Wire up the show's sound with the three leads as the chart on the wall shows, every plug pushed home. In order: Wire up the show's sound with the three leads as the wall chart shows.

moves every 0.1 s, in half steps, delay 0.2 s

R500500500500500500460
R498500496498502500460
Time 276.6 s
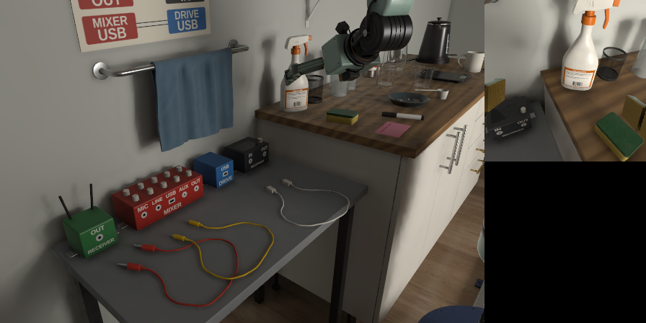C525 R554568538471549582595504531176e591409464

R495500493496506502460
R488500487495512507500
R484502482489520509460
R479504476485526512460
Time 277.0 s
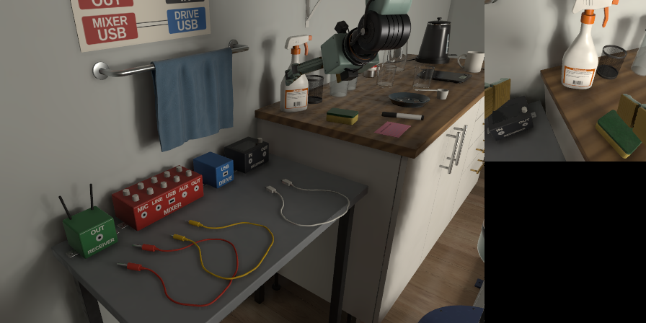C525 R553568536474550582596508525143e591408462

R478502470482530514460
R477504472480530516460
R479506474478530519460
R481508476478528519460
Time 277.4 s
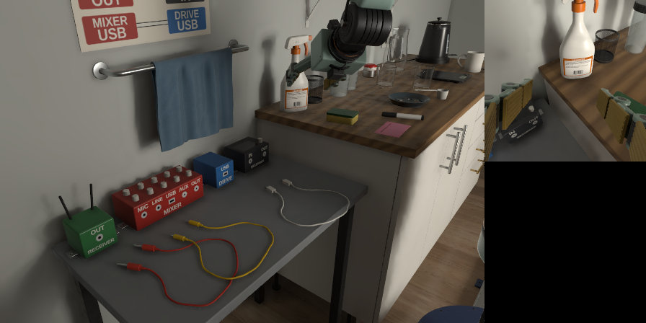C525 R548569531486558580598520503085e592406455

R479508478478528519460
R481506478478528519466
R484508480476526519500
R486510482476526519500
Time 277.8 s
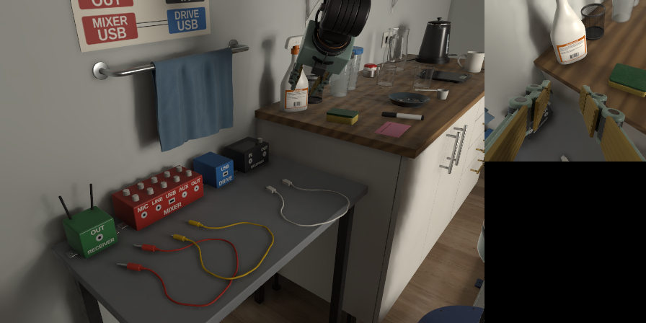C525 R544570526493568573592532479030e594404453

R484510484476526519500
R484512482476526519500
R486512482476526519500
R486512483476526521500
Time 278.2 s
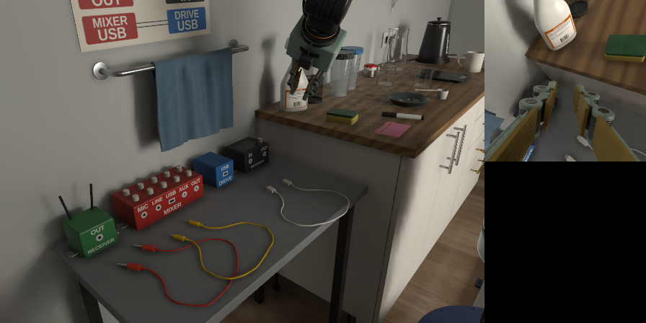C525 R542572522496577564583538459030e597402454

R486514483476528519500
R488514483476528519500
R486514483476526519500
R488516485478526521500
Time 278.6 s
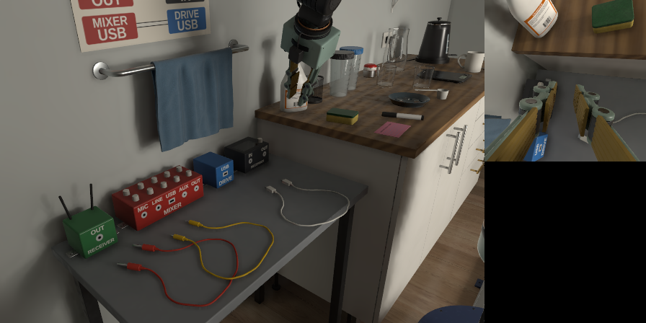C525 R539575519497585552567541438030e599402457

R488516485478528521500
R486518485476528519500
R486520485476528519500
R488520485478528519500
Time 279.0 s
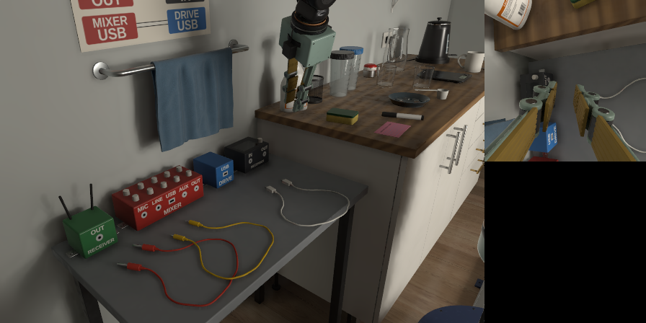C525 R535579515494592538544537418030e601401461

R490520485478528521500
R490522487478528521500
R490522485478528521500
R490524485478528521500
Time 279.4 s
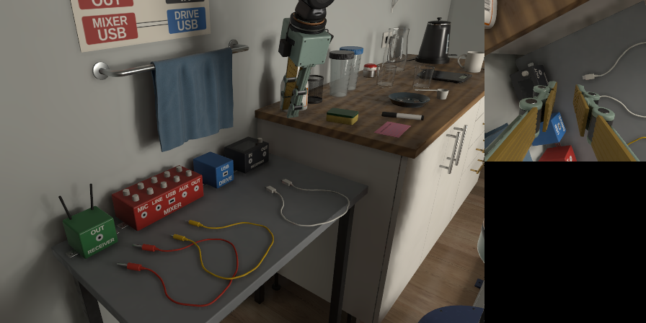C525 R533582512488595528524530408030e601402465

R490524487480528522500
R492524487480526522500
R492526485483526524500
R492526487485526524500
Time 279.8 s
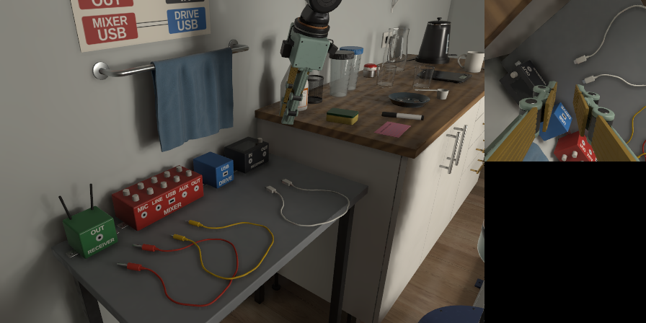C525 R530587509477596518498518402030e601403469

R492530485485528526500
R492532485487528524500
R492536483489530523500
R490540481492532519500
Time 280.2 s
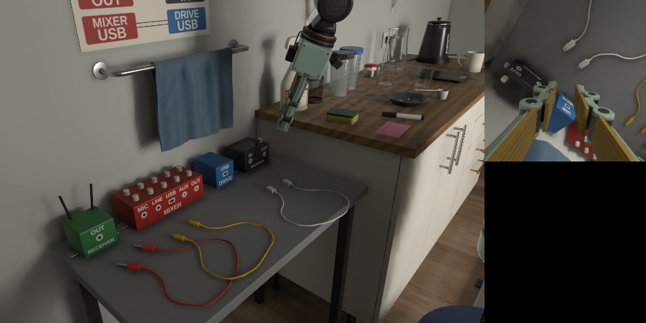C525 R528593507465592515475507403030e600405473

R490542485494534515500
R488542487495534513500
R490544487497534510500
R488546487499532510500
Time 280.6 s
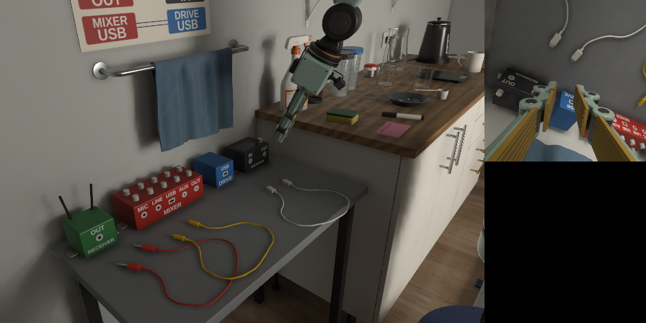C525 R526601504459589521452499412030e591412474

R490548487503532508500
R491552489505532506500
R493552489507532505500
R493550491511528505500
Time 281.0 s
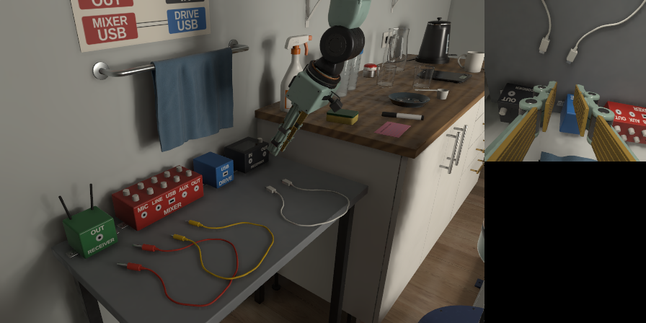C525 R524610502460587529436496424030e578421470

R495546491512524503500
R497536492510520501500
R498526496508514501500
R500512498
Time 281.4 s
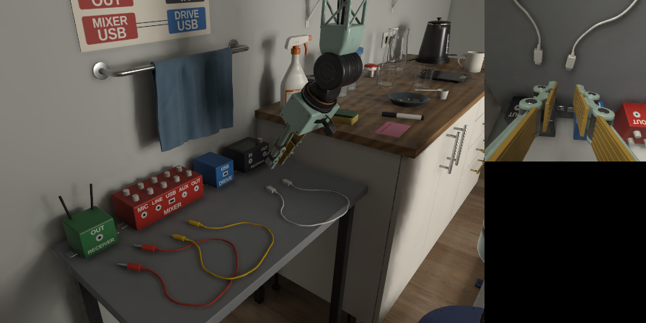C525 R523620501465584542422499437030e565431463

R498506498502502500500
hold
hold
R500500500
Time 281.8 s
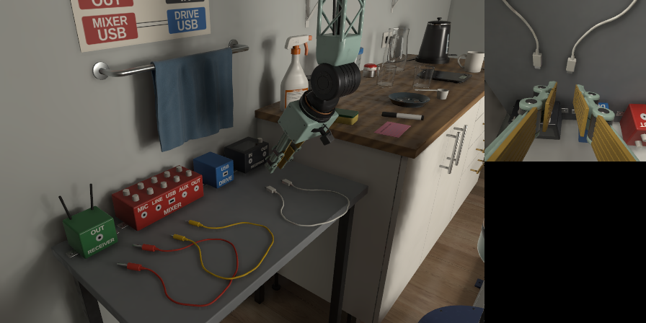C525 R523621500466583544421500439030e562434461

hold
R500504500
R498510500
R496524498
R496540498500502500500
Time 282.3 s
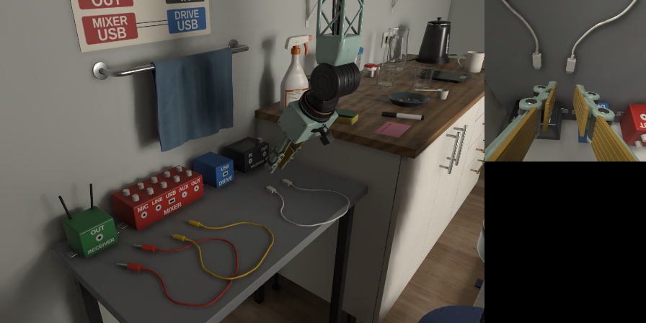C525 R523622500466583544421500439030e562434461

R494550497
R494554497
R496548498
R498540498
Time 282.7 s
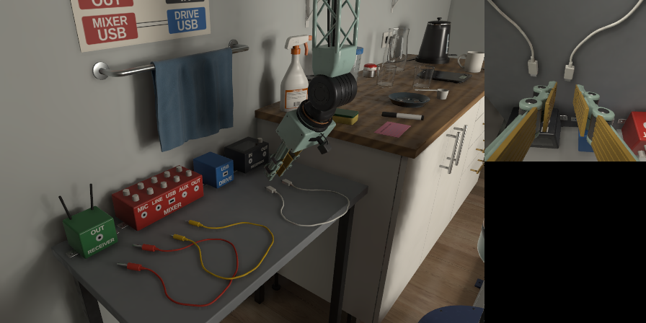C525 R522630500466583544420500439030e555443461

R498530500
R500522500
R500514500
hold
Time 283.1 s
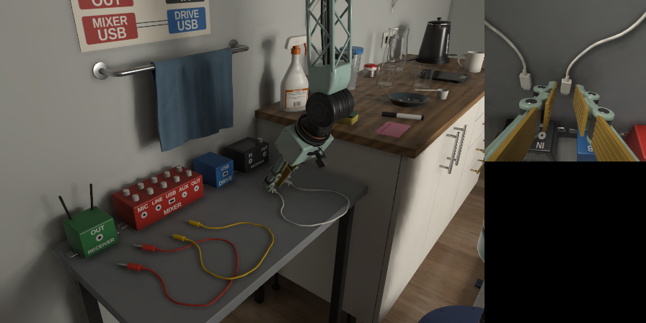C525 R521638500466583545420500439030e550450462

R500502500500500500500
R500500500500500500470
R500500500
hold
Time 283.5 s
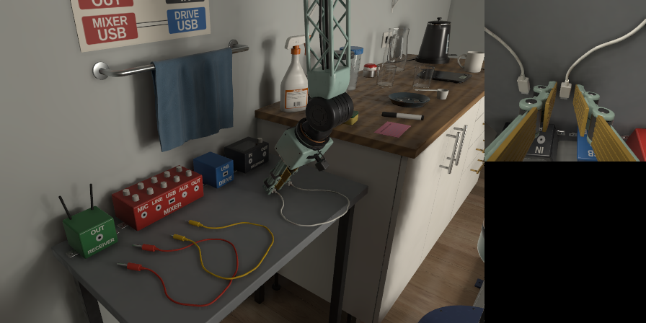C525 R521639500466583545420500439030e550451462

hold
hold
hold
hold
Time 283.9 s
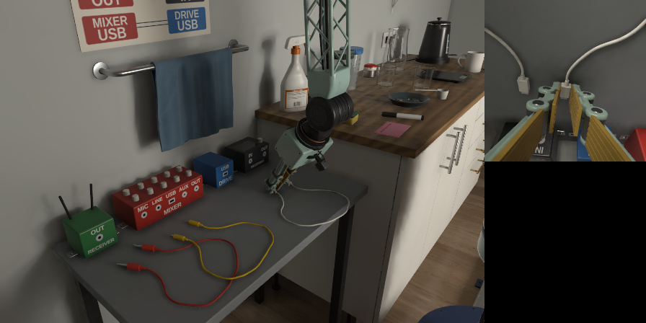C525 R521639500466583545420500439016e550451462

hold
R498490500
R492480501500496500500
R476468503500492500500
R459464507500488500500
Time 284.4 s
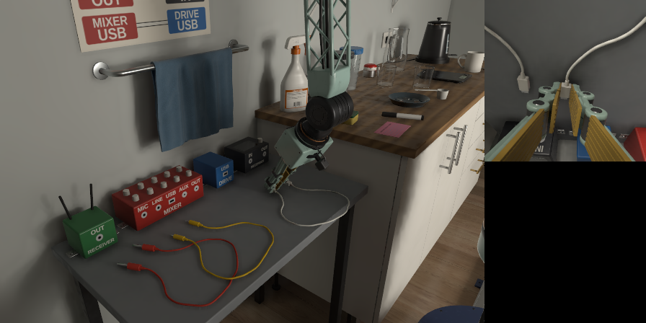C525 R520637500466583544421500439015e551449462

R433470510500486500500
R415480510498484500500
R413490510498484500500
R425490511498486502500
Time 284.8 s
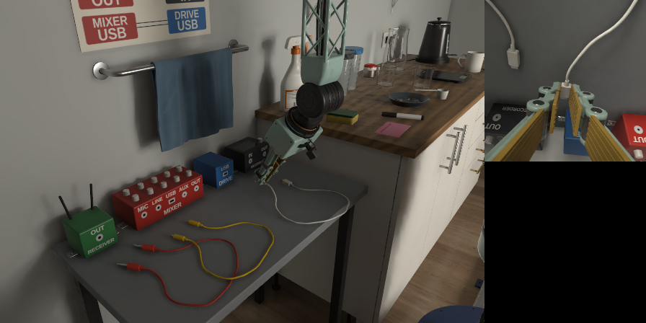C525 R508632502462583541427501432015e554444463

R443492515500490504500
R460498517
R474498517
R480500516
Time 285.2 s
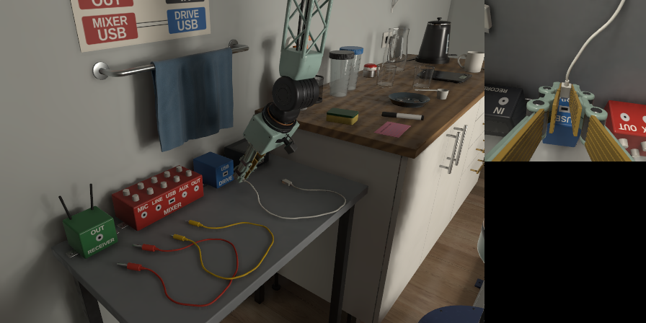C525 R495630504460583538432501427015e555445465

hold
hold
R500498500
hold
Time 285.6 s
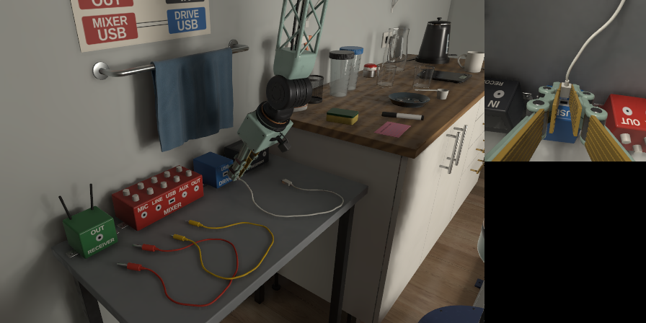C525 R493630506459583538432500427015e554446467

hold
R496500502
R494500505
R493500507
R491500507
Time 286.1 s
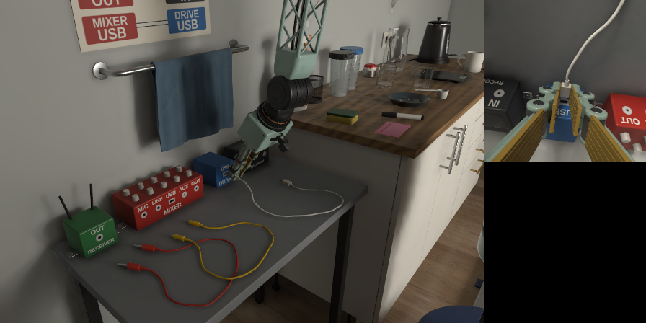C525 R492630507459583538432500427015e554446467

R491500507
R493500507
R493498507
R493498507
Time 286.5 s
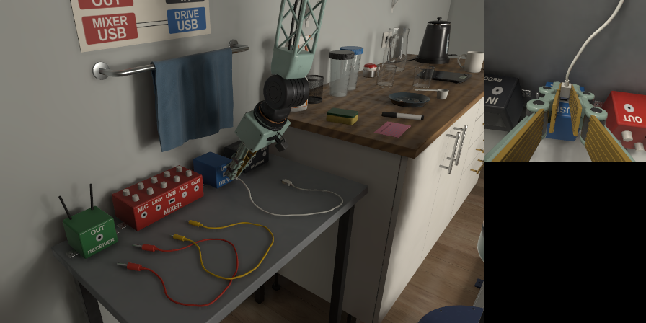C525 R491630508459583538432500427015e554446468

R491500507
R489500509
R487500510
R487500512
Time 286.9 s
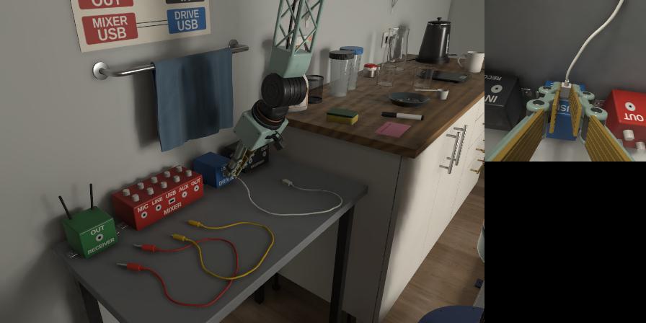C525 R490630509460583538432500427015e555446468

R485500514
R485500514
R489500509502500504500
R489500509
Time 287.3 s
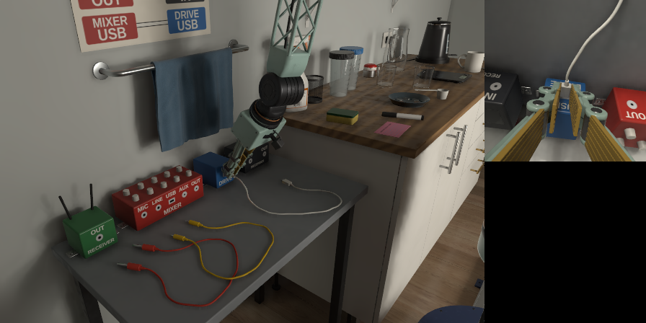C525 R489630510460584537432500427015e555446469

R491500507
R494500505
R498500500
R502500500
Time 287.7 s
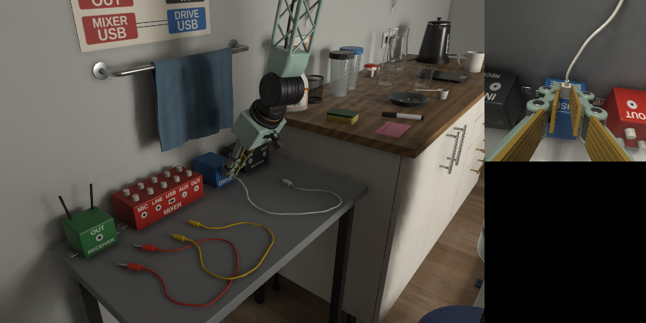C525 R489630510460584537432500427015e555446469

R502498500
hold
hold
hold
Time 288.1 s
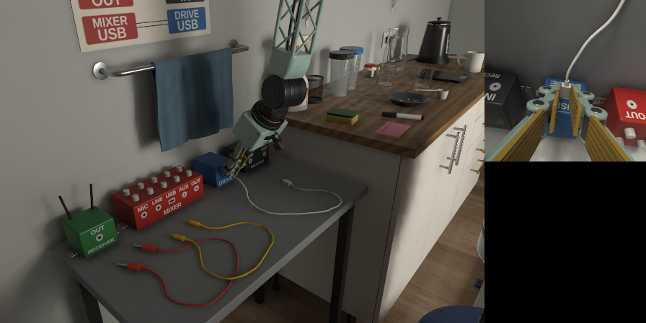C525 R489630510459583538432500427015e554446469

R500498500500500500513
R500498500
hold
hold
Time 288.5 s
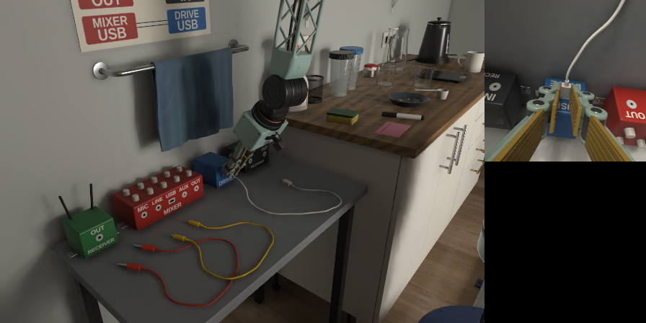C525 R489630510458583538432499427020e554447469

hold
hold
R502494498
R505482493
R506468481500498500496
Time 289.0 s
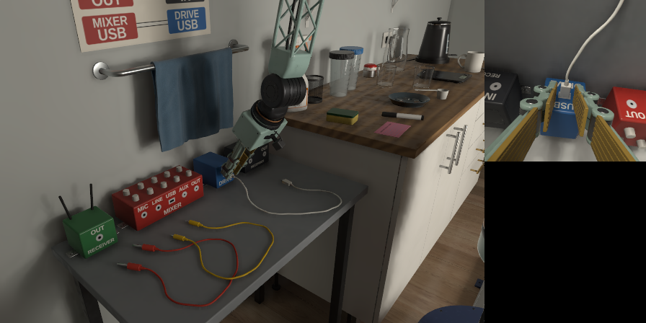C525 R489630510459583538432500427029e555446469

R502458462500496500500
R486464435502492500500
R470484411502488500500
R454506399500486500500
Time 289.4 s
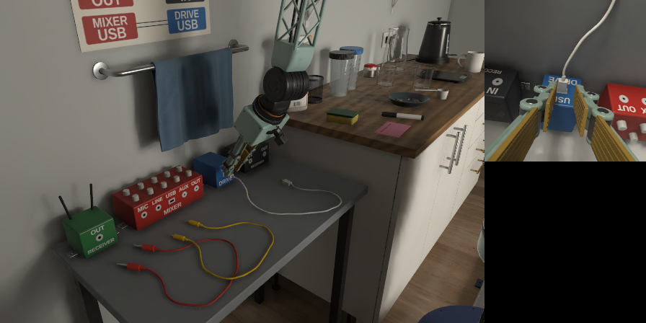C525 R489623504457583537434499425025e558440463

R449512393500484500500
R449510393500482500500
R449510391500482502500
R452510397498482502500
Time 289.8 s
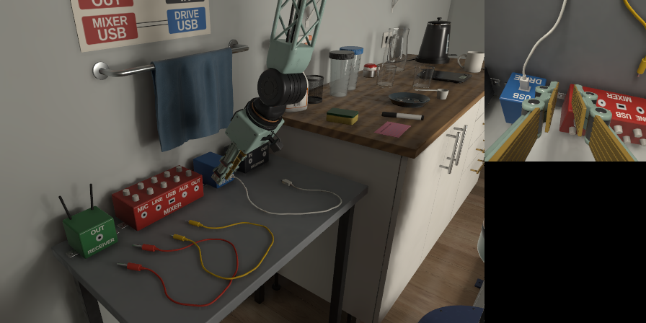C525 R480624483454582534442501419025e553442448

R455510403498484502500
R463508424498486502500
R474504447498490502500
R487502471498494502500
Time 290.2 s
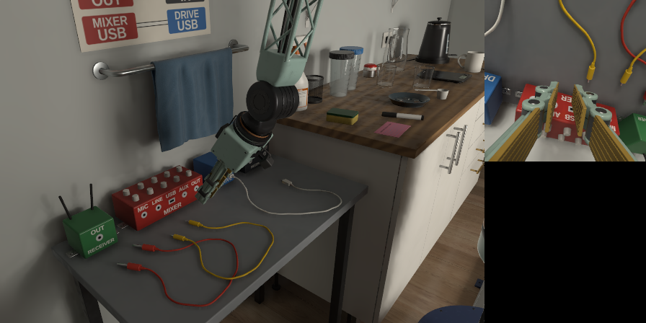C525 R470626461450582529451501413025e550445436

R495500489
hold
R500500502498498500500
R500500500
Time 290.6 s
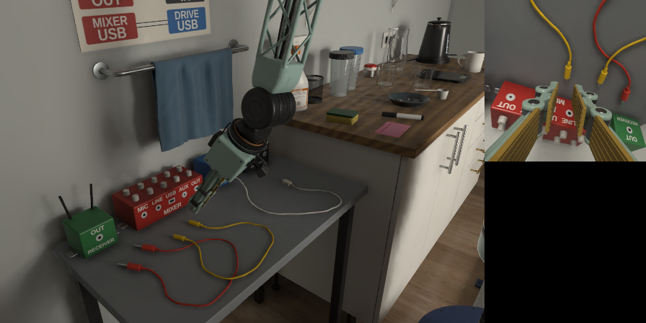C525 R468626457449581527453501412025e550446434

hold
R498504500
R498512500
R496526502
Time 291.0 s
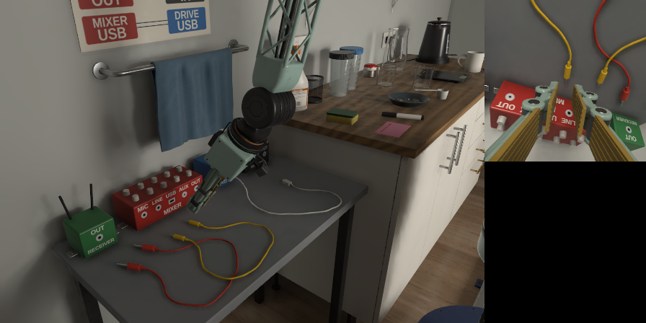C525 R468626457449582527454500411025e550446434

R492540503
R492546503
R494542501
R498532500
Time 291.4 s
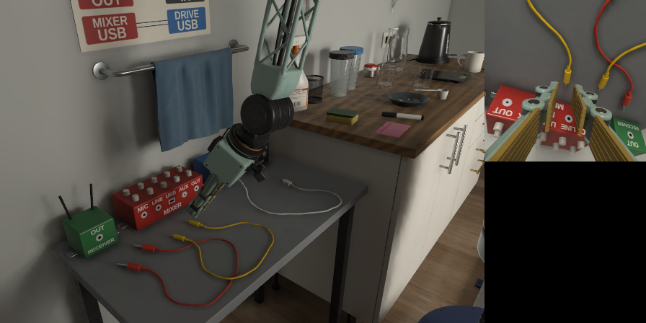C525 R467632458449582526454500411025e546452435

R500524500
R500518500
hold
hold
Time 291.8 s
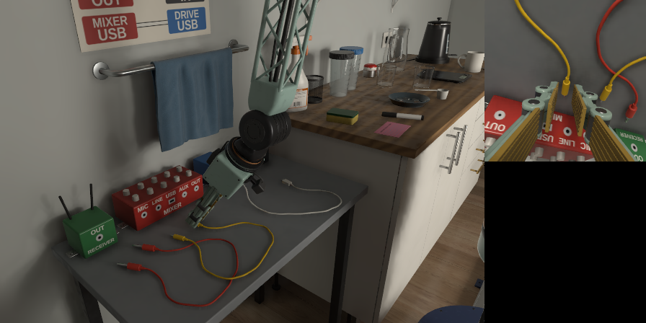C525 R467639458449582527454500411025e543457435

R500500500500500500475
hold
hold
hold
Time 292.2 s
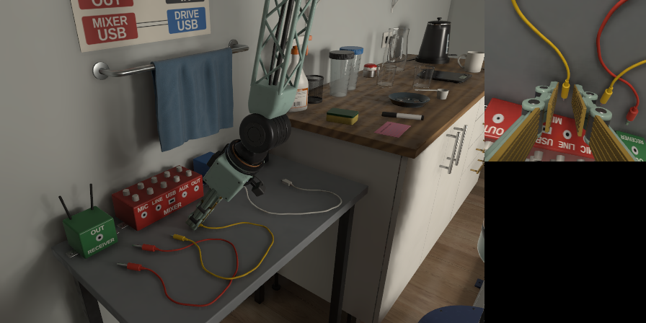C525 R467639458449582527454500411025e542457435

hold
hold
hold
hold
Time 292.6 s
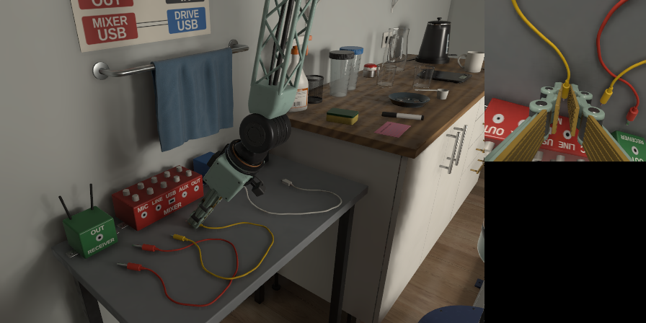C525 R467639458449582527454500411010e542457435

R502488504
R505472507500502500500
R510450515500504500500
R517440522500506498500
